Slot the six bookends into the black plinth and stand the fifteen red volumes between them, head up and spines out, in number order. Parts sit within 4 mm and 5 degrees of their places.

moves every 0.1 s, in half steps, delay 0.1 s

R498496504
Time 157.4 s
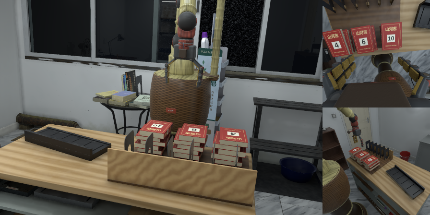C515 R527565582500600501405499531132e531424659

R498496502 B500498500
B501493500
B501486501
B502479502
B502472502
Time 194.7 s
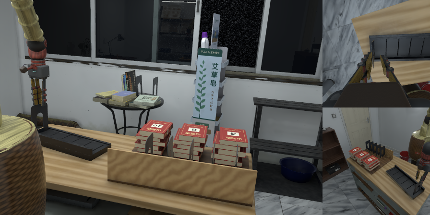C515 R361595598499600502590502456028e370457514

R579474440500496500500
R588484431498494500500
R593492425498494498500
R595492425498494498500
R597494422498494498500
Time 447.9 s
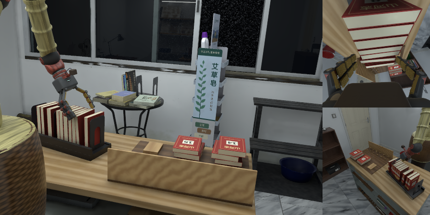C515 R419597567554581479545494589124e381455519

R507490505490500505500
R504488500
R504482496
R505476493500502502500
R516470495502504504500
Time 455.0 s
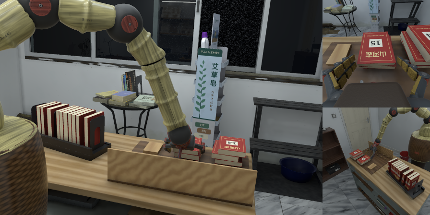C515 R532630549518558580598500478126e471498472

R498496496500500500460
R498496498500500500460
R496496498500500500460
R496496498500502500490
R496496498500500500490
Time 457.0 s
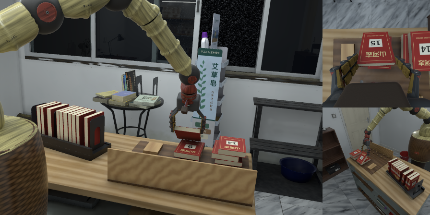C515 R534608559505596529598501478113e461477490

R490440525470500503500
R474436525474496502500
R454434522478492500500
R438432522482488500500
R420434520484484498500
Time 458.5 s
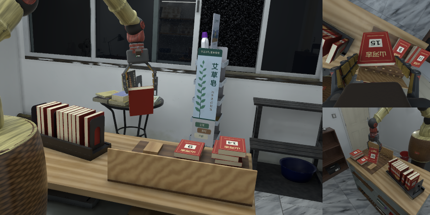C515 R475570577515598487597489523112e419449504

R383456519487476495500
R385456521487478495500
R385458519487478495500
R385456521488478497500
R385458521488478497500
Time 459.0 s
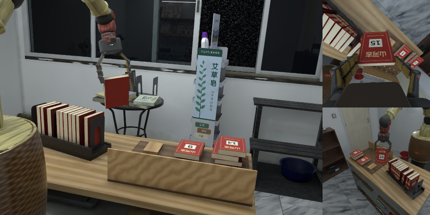C515 R450561581522596481590488541112e406444505

R387456521487478495500
R387456521487476495500
R387458519489476495500
R389462519489478495500
R389468519487478495500
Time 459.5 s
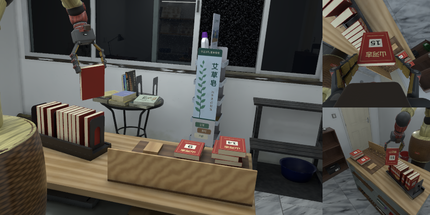C515 R418550588532592476578489561112e386441508

R389474521487478495500
R389486521487476495500
R389496521487476495500
R389508519487478495500
R389514519489478495500
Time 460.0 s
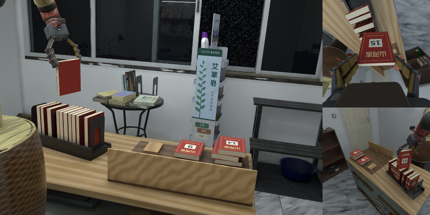C515 R390548594541587473564494577112e370448514

R393518518490478497500
R397522518490478497500
R411522514490482497500
R425522511492484497500
R447518509494488499500
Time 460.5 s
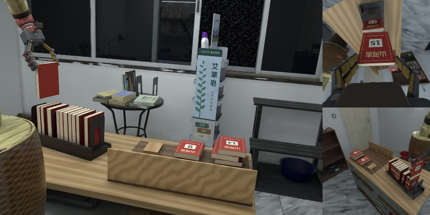C515 R365555599549582472550500587112e356459520

R462514506498492498500
R480510502
R492504499500498500500
R502500496
hold
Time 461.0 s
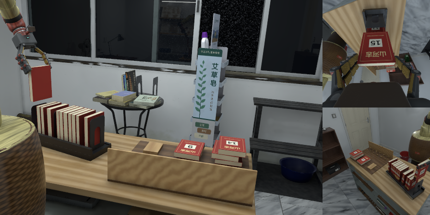C515 R359558600551582473546501589112e352463522

hold
hold
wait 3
R506496495
R508496495
hold
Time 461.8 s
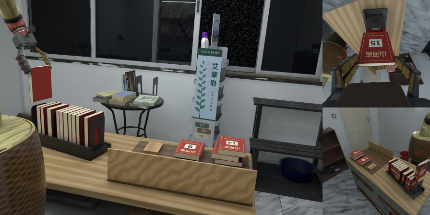C515 R360558600551582473546501589112e352463522

hold
hold
hold
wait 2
R502500496
R500506498
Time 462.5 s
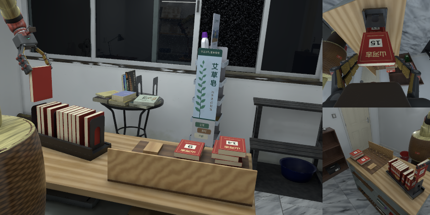C515 R360558600551582473546501589112e352463522

R498518498
R496532500
R496550500500498500500
R496566502
R498578500
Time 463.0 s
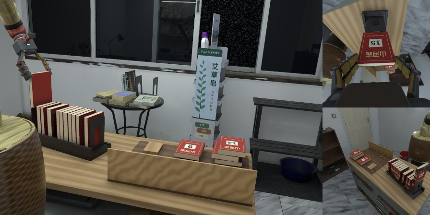C515 R359569601551581473546501589112e351469525

R496584500
R494586499
R494584501
R494576501
R496566500
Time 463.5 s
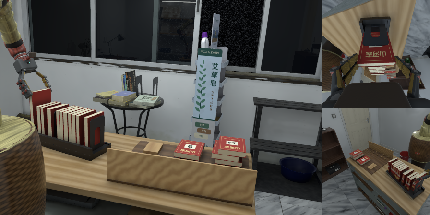C515 R357591601551581473546501589112e348482530

R498550498
R500538496
R500524496
R500516498
R502508498
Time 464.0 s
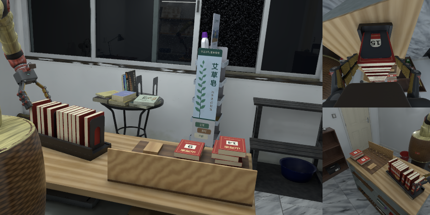C515 R357601602551581473545501589112e347488532

hold
R502498496
hold
R502498498
hold
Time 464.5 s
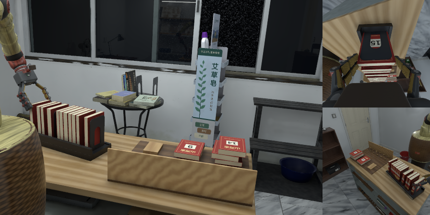C515 R357602602552581473545500589113e347489533

hold
R502498496500500500511
R502496496
hold
hold
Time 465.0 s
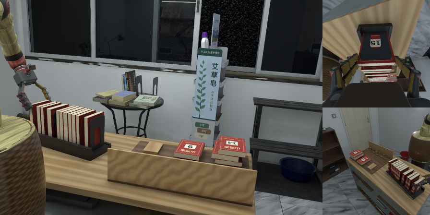C515 R357602602552581473546500589113e347489533

hold
hold
hold
hold
R504492498
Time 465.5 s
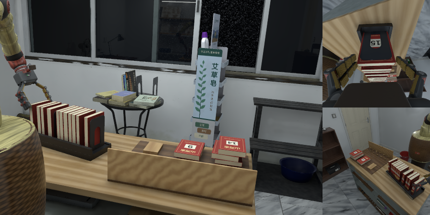C515 R357602602552581473546501589124e347489533

R504486498
R502476498
R502466496
R507456493502502502500
R517450490502502504500
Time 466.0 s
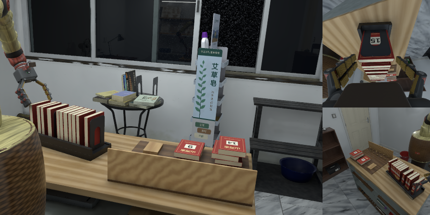C515 R357597602551582473546500589124e348485531

R533450485503506506500
R546452480505508508500
R566458476507512511500
R579464468507516515500
R597472463510520519500
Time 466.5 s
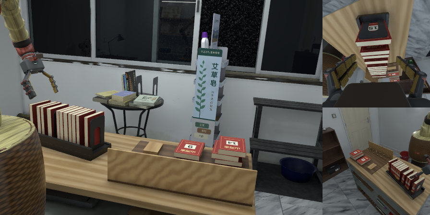C515 R367587598544586474551500586124e355472528

R605478460512520519500
R611482459512522519500
R610486457512522519500
R611490459512522517500
R608496458513522515500
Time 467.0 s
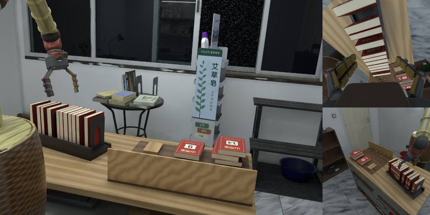C515 R396583587523595477567502574124e379453517

R609502460513524515500
R611506459515524513500
R611512459515524513500
R611516459517524510500
R610518457517526510500
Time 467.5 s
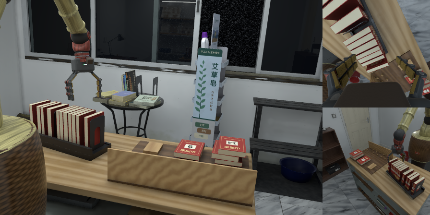C515 R423586578507599487581502558124e398447509

R611516459519526508500
R611518459521526506500
R609518460521524506500
R609518460522524504500
R609518460524526504500
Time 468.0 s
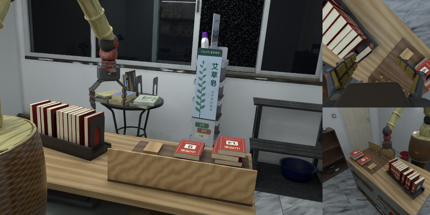C515 R451592568499600504592499539124e416446500

R609518460526526502500
R611516461526526502500
R609518460528524501500
R607520462530524499500
R603524462530524499500
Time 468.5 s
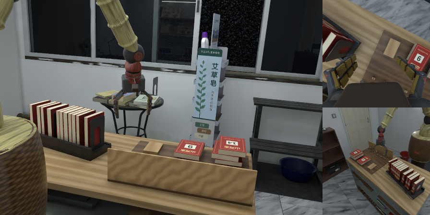C515 R479597559500596527598496517124e432449489

R603526462532524499500e567540465
R599532462534524499500
R599538464534522497500
R593540467534522497500
R591542467536522499500
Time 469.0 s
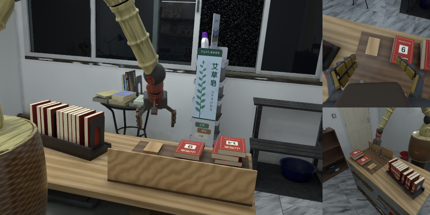C515 R502606551507587549600494498124e445458481

R589542467538520498500
R590542469538520496500
R584540472536518497500
R574536475532516497500
R560526478528514497500
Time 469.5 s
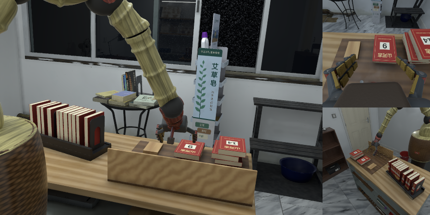C515 R526618542518567572597498478124e459484467

R547520484522510498500
R529512491516508498500e525548490
R518506496512504497500e518534498
R504500500506502497500e510520501
Re504512502
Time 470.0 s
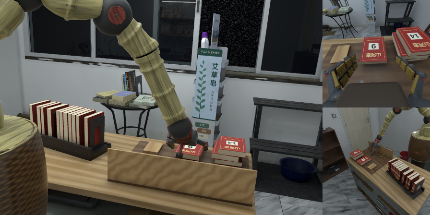C515 R535622540523558578596500472124e464493464

hold
hold
R498496498
hold
hold
R494496501
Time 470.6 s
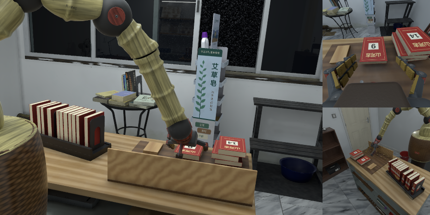C515 R534622540523558578596500472124e464494464

hold
hold
hold
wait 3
R496502500500500500504
R494510503
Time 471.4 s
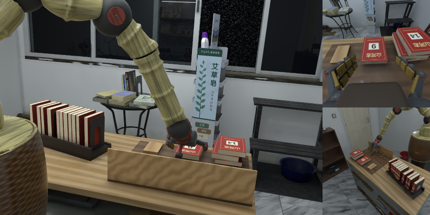C515 R534622540523558578596500472124e464494464

R491524507
R491534511
R492542517
R494540523
R498532524
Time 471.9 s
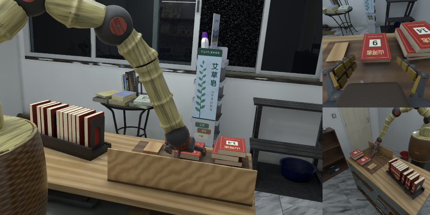C515 R533632544523558578596500472128e465502467

R502520522502502500500
R504510518
R501504512
R498500504500500500500
hold
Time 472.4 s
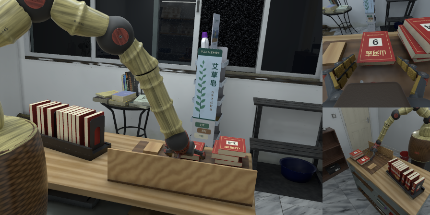C515 R534636548523557579596501471128e465507470

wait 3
R498496498500500500460
R498496498500500500460
R498494498500500500460
hold
hold
R496496498500500500460
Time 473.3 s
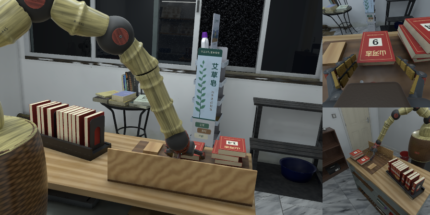C515 R534636548523557579596501471117e465507470

R498496498500500500460
R498496498500500500490
R498496498500500500490
R498496498500500500490
hold
R498492500496500500500
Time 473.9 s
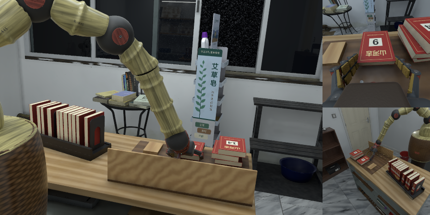C515 R534636548523558579596501471113e465507470

R498486500490500503500
R498480502484500504500
R498472504480500506500
R499466508475500508500
R499460512469500509500
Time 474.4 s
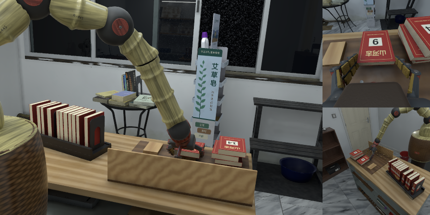C515 R534632549520569569596501471113e464497473

R501456514465500511500
R501450514465500511500
R502446516467500509500
R498440516471498507500
R492432517472498505500
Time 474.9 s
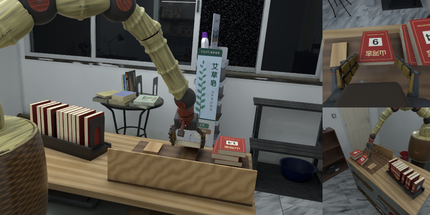C515 R535621553513588546596501472113e464481483

R481424514474494502500
R469418513476492500500
R455410512480488496500
R441406512481484494500
R429404511483480492500
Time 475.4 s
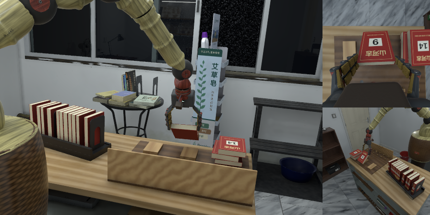C515 R527602557511595528598494480113e454466488

R423404511483478492500
R419406512483476492500
R417406512481476490500
R415410510481476490500
R411414513483476490500
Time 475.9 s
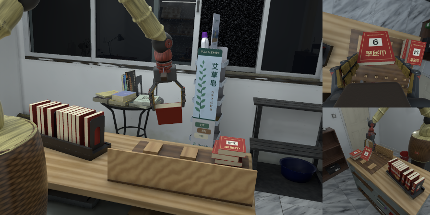C515 R510582559515597516599485500112e440451489

R407422513483476492500
R401432513483476492500
R395442514483476490500
R389450515483476490500
R385456517483476490500
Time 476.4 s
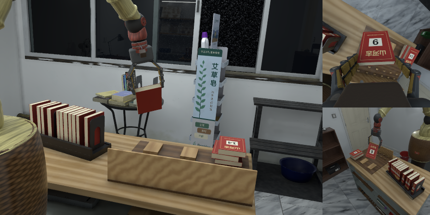C515 R483565564523597504594476525112e418436488

R385460517483476492500
R385462515483476492500
R383462515483478492500
R383462515483478490500
R383460517481476490500
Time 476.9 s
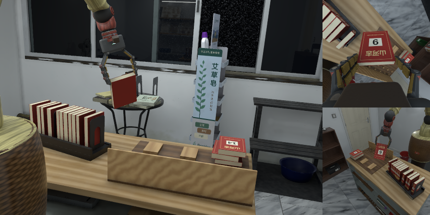C515 R455556568532595495584474547113e401431489

R385462515481476490500
R385466517483476492500
R385472517483476492500
R385478517483476492500
R385486515483478490500
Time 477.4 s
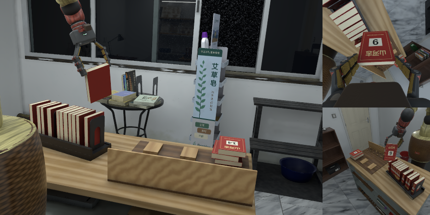C515 R427549573542590488570476567112e386430491

R385494517483478490500
R387502517483478492500
R393510516483476492500
R403512513485478493500
R417516510487482493500
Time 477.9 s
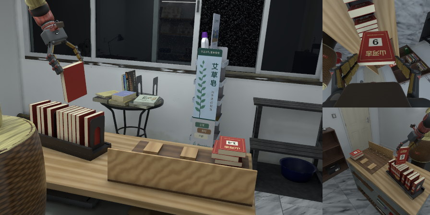C515 R399551578553583485553481583113e371435498

R434514508491488495500
R454514504494490497500
R472510503496494498500
R488506499
R498502496500498500500
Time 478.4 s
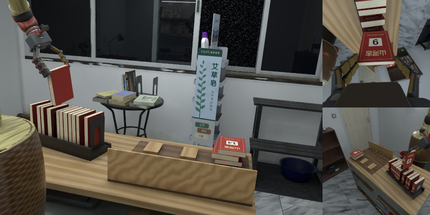C515 R387555580557581484546485587112e365439503

hold
hold
hold
R500496498
hold
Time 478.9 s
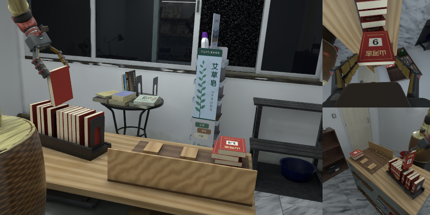C515 R387555580557581485545485588113e364439503

hold
R504496496
R506496495
hold
hold
hold
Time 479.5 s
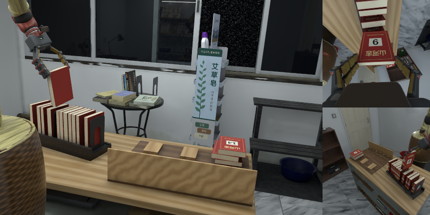C515 R388555580557581485545485588113e365439503

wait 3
R500500498
R498508500
R496512502498500500500
R496512502
R498510502
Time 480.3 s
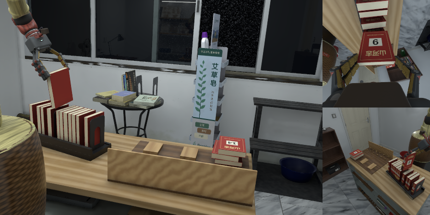C515 R387558580557581484546486588113e364442505

R500510498
R505508493
R509504493
R511502493
R511502493
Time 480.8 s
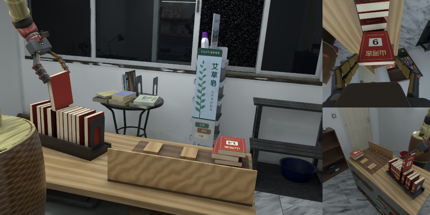C515 R388561580557581484545486588113e364442506

R507506493
R504508496
R500512498500502498500
R498512498
R500514498
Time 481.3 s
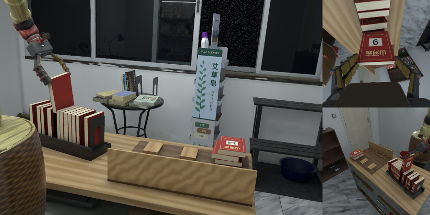C515 R388563580557581483546486588113e364443506

hold
hold
hold
hold
hold
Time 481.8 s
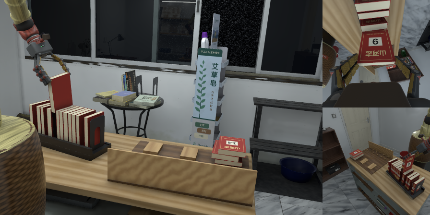C515 R388563580557581483546486588113e364444507

R501508494
R501502494
R503494494
R503484494
R503472494
R502462496
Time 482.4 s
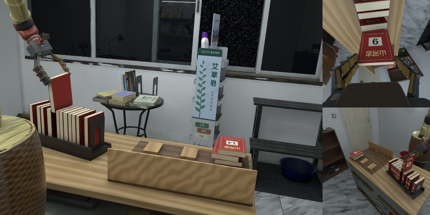C515 R388562580557580483546485588113e364443506

R502464496
R502468498500498500500
R500476500
R500484500
hold
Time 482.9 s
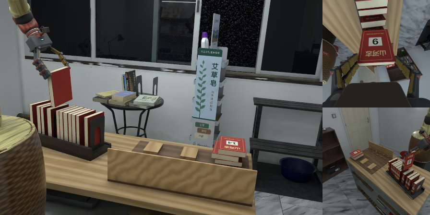C515 R388556580557581484545486588113e365440504

R502494496
hold
R502494496500500502500
hold
hold
